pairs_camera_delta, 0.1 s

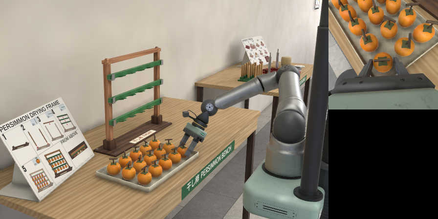R 87 183 1724, -51 86 0, -43 -26 86, 60. Base. Camera 714, 0 -96 -29

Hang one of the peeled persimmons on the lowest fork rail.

position x=-2 y=+2 z=+0 rotation rx=+0.1 ry=+0.1 rz=+0.0 grip=-1 | base forward=+0 left=+0 turn_left=+0.0
